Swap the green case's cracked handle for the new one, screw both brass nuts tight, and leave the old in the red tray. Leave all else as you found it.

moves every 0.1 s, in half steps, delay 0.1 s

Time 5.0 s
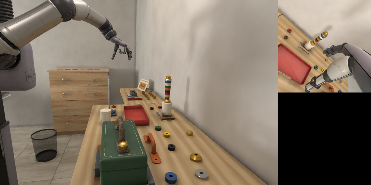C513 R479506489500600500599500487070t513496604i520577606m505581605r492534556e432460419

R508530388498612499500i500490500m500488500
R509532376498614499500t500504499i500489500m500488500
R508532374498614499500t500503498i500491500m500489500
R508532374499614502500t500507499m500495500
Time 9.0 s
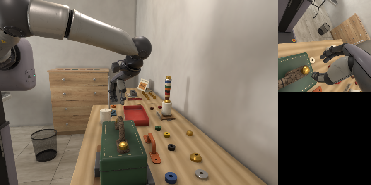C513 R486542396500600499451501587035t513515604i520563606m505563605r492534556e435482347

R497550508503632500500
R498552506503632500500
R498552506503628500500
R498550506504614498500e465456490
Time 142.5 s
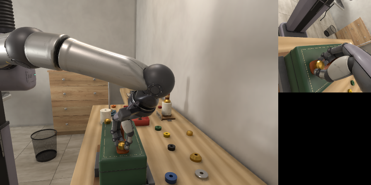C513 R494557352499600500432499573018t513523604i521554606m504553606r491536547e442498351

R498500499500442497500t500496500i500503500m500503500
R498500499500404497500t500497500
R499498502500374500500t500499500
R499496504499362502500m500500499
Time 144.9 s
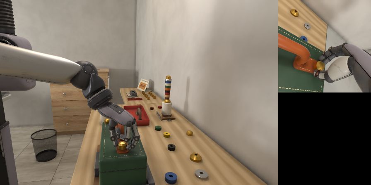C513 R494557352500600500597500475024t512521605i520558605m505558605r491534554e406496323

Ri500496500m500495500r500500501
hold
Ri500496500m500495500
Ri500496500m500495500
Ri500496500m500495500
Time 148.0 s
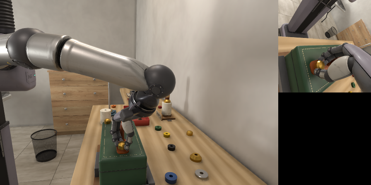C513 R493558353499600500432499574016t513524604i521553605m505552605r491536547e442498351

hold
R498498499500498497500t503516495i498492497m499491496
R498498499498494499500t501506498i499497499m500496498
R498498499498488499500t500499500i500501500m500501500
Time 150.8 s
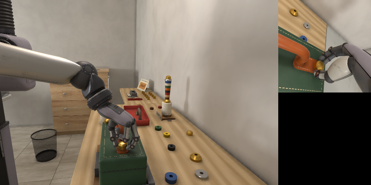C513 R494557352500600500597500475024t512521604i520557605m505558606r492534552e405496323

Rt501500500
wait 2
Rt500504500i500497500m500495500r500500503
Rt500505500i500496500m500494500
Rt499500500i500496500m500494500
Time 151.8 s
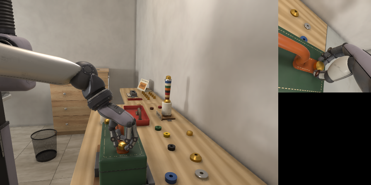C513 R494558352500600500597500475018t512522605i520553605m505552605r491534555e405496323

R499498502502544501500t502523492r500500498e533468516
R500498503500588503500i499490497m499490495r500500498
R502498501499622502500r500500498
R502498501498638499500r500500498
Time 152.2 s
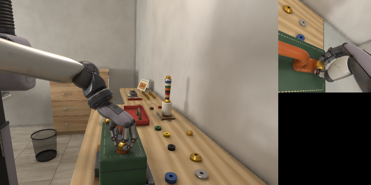C513 R493558352499600501586501450016t513524604i520554605m504552605r491534552e414488328

R502498501497644498500
R502498501498648499500m501491496r500500498
R502498501498650499500
R500498503498650499500
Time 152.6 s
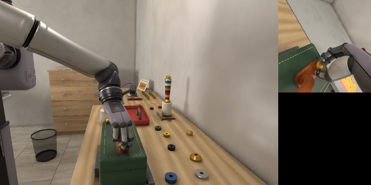C513 R493558352500600501524501403016t511523604i520552605m505551605r492534550e431480342

R500498503499648502500t505523492i498493497r500501498
R500498503500648500500
R500498503500648500500
R502498501500650500500
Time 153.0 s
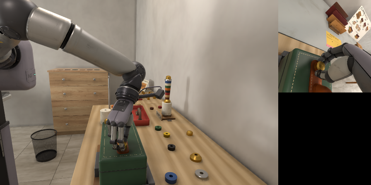C513 R493558352500600500444500417016t509524604i520552604m506552605r491535548e441485353

R502498501500650500500t508522493i499492498r500501499
R502498501500650500500
R500498500501648498500
R501498498501648498500
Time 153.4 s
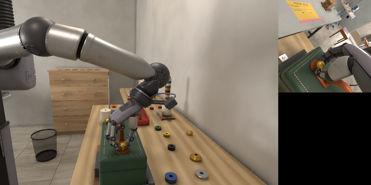C513 R493558353500600499401500485016t512525604i520554605m506553605r491536547e446495359

R501498496501648498500i498489496m499489495
R501498496500644500500
R500498497502608501500
R500496497503564500500
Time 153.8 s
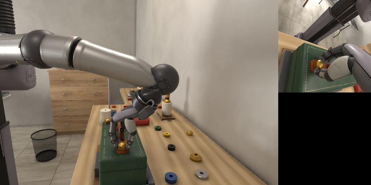C513 R494558353500600499421500561016t513525604i520554605m506552605r491536547e443498353

hold
R498496499501510498500
hold
hold
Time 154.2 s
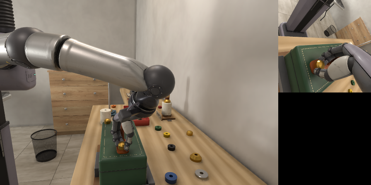C513 R494558353499600500433499574016t514525604i520555605m506552605r491536547e442498351

hold
R497498498500498500500t501512497i499494499m499494498
R497498498498494499500t500501500i500499500m500499500
R498498499498488499500t500499500i500501500m500501500
R498498499498478499500t501497500i500502500m501502500
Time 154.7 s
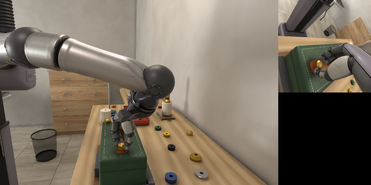C513 R494558352500600500432500573018t513524605i520556605m505554606r491536547e442498351

R498500499500442500500i500503499m500502499
R497500500500404500500
R497498500500374500500t500499500i500501500m500500499
R498496503500362500500i500499501
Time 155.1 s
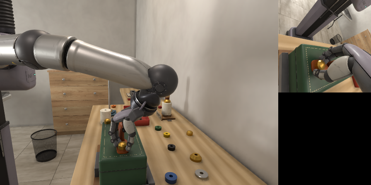C513 R494558352500600500411500546024t514521605i520559605m505557605r491536547e446498358

R499496502500356500500i500498501
R499496502500356500500i500498500
R497496500500356500500
R497498500500356500500m501499500
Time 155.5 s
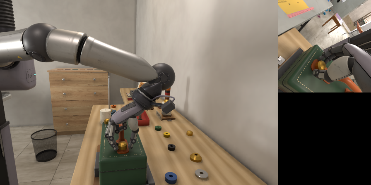C513 R494558352500600500405500469023t514521605i520557605m506557605r491536547e445491357

R496498502500356500500
R498498503500354500500
R498496506500354500500m499501500r500499502
R497498505500356500500
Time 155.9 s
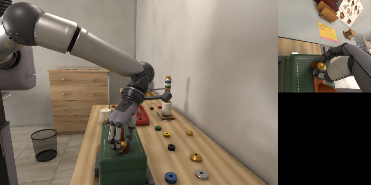C513 R494558352500600500458500409023t514521605i520557605m506556605r491536547e438482349

R497498505498356499500t499500500r500499502
R498498503500356500500
R498498503500356500500t498500499
R498498503500356500500e389552407
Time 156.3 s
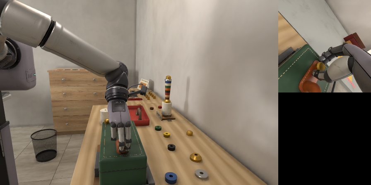C513 R494558352499600500536501407025t514519605i520557605m505557605r492535549e425481336

R497498505501356498500t499501499
R498500503500362497500
R499498504499400494500t500501500
R499498504498442496500r500500501
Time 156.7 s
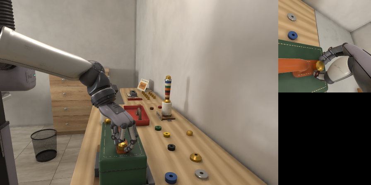C513 R493558352499600501592501460024t513520604i520557605m505557605r492535549e408494324

Ri500501500r500499503
R500500503r500499505
hold
hold
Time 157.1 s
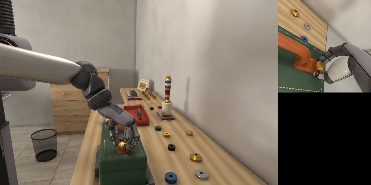C513 R494557352500600500597500476024t513520604i520557605m505557605r492534553e406496323

Rr500500501
hold
Rt500503500i500496500m500496500r500500502
Rt500504500i500495500
Rt500499500i500495500m500496500r500500501
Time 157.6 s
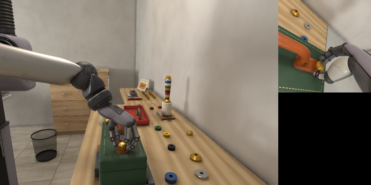C513 R493558352500600500597500475022t513521604i520556605m505555605r492534555e406496323

Rm500495500
Rt500501500i500499500m500499500
Rt500510498i499495498m500497498r500500499
Rt501518496i498492498m500494497r500500497
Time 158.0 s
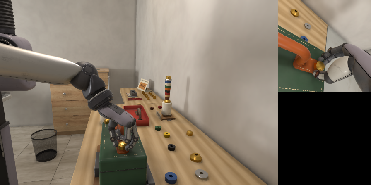C513 R494558352500600500597500475019t513521604i520553605m505553605r492534556e406496323

Rt501515496
R499498502500508500500t501514496i499491497m499493497r500500498
R499498502500544500500r500500498
R499498502502588501500r500500498
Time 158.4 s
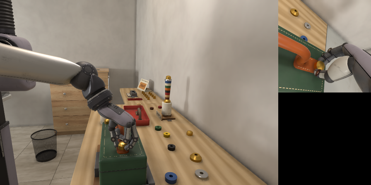C513 R493558352500600500595500469017t512523604i520553605m505552605r492534552e407495324

R499498502500622500500t502514496r500500498
R500498503498638499500t502515496r500500498
R500498503498646499500t502517495i498490497m500493497r500500498
R500498503498648499500t503520494m500492497r500501498
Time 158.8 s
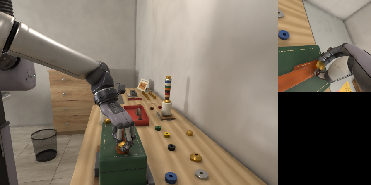C513 R493558352499600501552501415017t512523604i521552605m505551604r492534550e423482335

R500498503498648499500t503521493i498490497r500501498
R500498503498648499500
R500498503500648500500t504521493r500501499
R500498503500648500500
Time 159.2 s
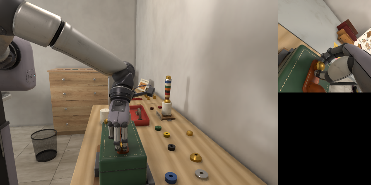C513 R493558352500600500472500404016t510523604i520551605m505552605r492535548e437481349

R500498503500648500500t506521493r500501499
R502498501500648500500
R502498501500648500500
R502498501500650500500
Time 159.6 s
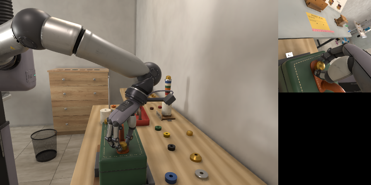C513 R493558352500600500411499455016t511523604i521552605m505552605r492536547e445490357

R503498500501650498500t506520493i497489496m500490496
R501498498501650498500
R501498498501648498500
R501498496501644498500
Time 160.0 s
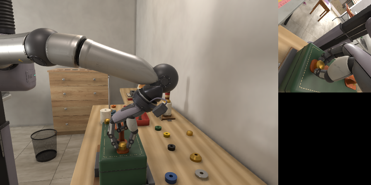C513 R493558353500600500407500536016t514524604i519553606m505552605r492536547e446498358

R501498496500608500500
R501498496501564498500
R500498497
R500498497501510498500
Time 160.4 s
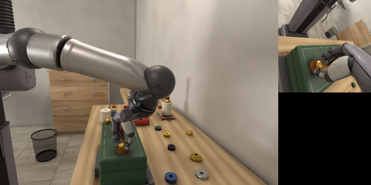C513 R493558353499600500432499574016t514524604i519553606m505552605r492536547e442498351

hold
Rt501514496i499490496m499494497
Rt501515495i499489496
Rt501509498i499494498m500496499
R500498497498496499500t500501500i499499500m501499500
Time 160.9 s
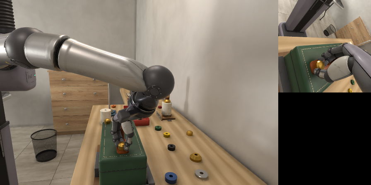C513 R493558353499600501434499575017t513524604i520554605m505552605r492536547e442498351

R500498497498492499500t500499500i499501500m501501500
R498498499498486499500t500497500i500502500m500502500
R498500499500464497500i500502500m500502500
R498500499501426498500
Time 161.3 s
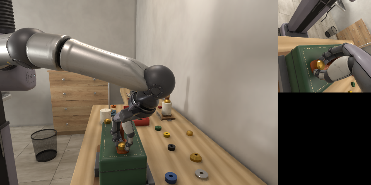C513 R494558352500600500428500569022t513521604i519557606m505555606r492536547e443498352

R497498500500390500500t501500500m500501499
R499498502500368500500
R499496502500360500500m500499499
R499496502500356500500
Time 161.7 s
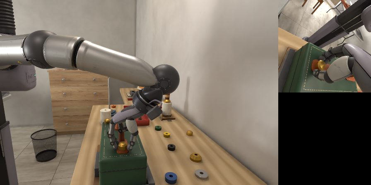C513 R494558352500600500401500511024t514521604i519557606m505557605r492536547e446497359

R499496502498356499500
R499496502498354499500m501498500
R499498502500356500500
R496498502500356500500
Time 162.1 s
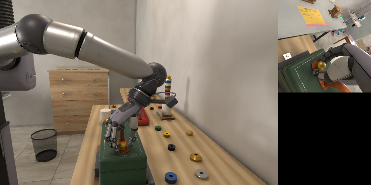C513 R494558352500600500424500435023t514521604i519557606m506556605r492536547e443487355

R498498503500356500500
R498498503500354500500
R497498505500354500500t499500500m499500500
R497498505500356500500
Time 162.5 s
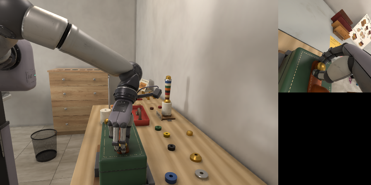C513 R494558352500600500495500400023t515520604i519557606m506555605r492536547e434481345

R497498505500356500500
R495498504498356499500
R498498503500356497500t499502499
R498498503500358497500e388588416
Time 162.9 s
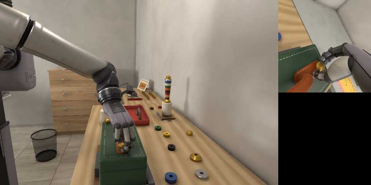C513 R494558352499600500569501427024t514520604i519557606m505555605r492536547e418484331

R499498504500376497500
R500498503500418497500
R502500501500458497500
hold
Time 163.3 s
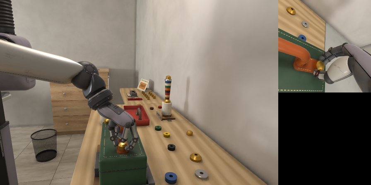C513 R493558352500600500596500473023t514521604i519557606m505555605r492536547e406495323

R499500502t500501500
hold
hold
Rt499499501i501496499m500498500r500498506
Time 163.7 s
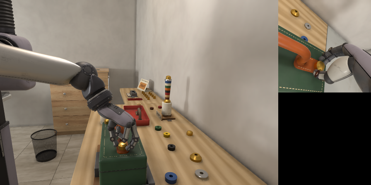C513 R493558352500600500597500475023t514521604i519557606m505555605r492536547e405496323

Rt499498501i501493499m500495500r500498509
Ri500494500
Rt500502500i500499500m500499500
Rt501511498i499497499m500497498r500500499
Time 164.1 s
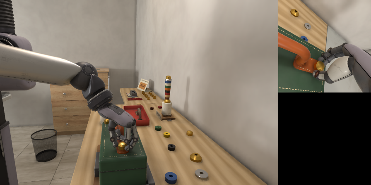C513 R494558352500600500597500475021t513520605i520553606m505552605r492534556e406496323

Rt501518495i499493497m500493496r500500497
R499498502500502500500t502521493i498490496m500491495
R499498502499538502500t502519494r500500498
R499498502499582502500t502520493i498489496m499490496r500500498e562440534
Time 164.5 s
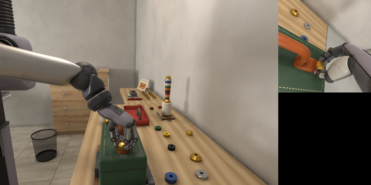C513 R493558352500600501596500471017t513523604i520553605m506552604r492534553e406495323

R500498503499620502500t502519494r500500498
R500498503498640499500r500500498
R500498503498646499500r500500498
R500498503498648499500
